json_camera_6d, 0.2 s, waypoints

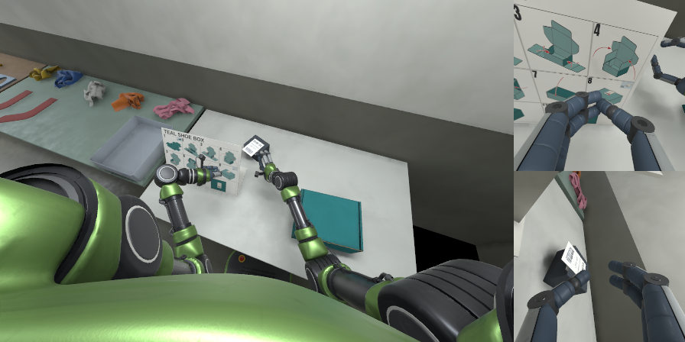R 19 -78 879, -39 -74 55, 18 -65 -74, 26, tips 0 -22 145, 12 21 147, -12 21 146. L -189 -1 800, 30 -16 94, 94 20 -26, 0, tips 0 4 144, 12 -5 146, -12 -4 146. Base. Camera 1668, 0 -50 -86
{"right": {"position": [0.019, -0.078, 0.879], "rotation": [-0.903, 0.194, -0.383, 0.177, -0.645, -0.743], "gripper": 0.026, "thumb": [0.000, -0.022, 0.145], "index": [0.012, 0.021, 0.147], "middle": [-0.012, 0.021, 0.146]}, "left": {"position": [-0.189, -0.001, 0.800], "rotation": [0.152, -0.967, -0.207, 0.943, 0.204, -0.264], "gripper": 0.000, "thumb": [0.000, 0.004, 0.144], "index": [0.012, -0.005, 0.146], "middle": [-0.012, -0.004, 0.146]}, "base": [0.000, 0.000, 0.000]}

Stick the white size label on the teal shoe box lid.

{"right": {"position": [0.014, -0.063, 0.925], "rotation": [-0.893, 0.216, -0.395, 0.170, -0.650, -0.741], "gripper": 0.026, "thumb": [0.000, -0.022, 0.145], "index": [0.012, 0.021, 0.146], "middle": [-0.012, 0.021, 0.146]}, "left": {"position": [-0.189, -0.001, 0.800], "rotation": [0.152, -0.967, -0.207, 0.943, 0.204, -0.263], "gripper": 0.000, "thumb": [0.000, 0.003, 0.144], "index": [0.012, -0.005, 0.146], "middle": [-0.012, -0.002, 0.146]}, "base": [0.000, 0.000, 0.000]}
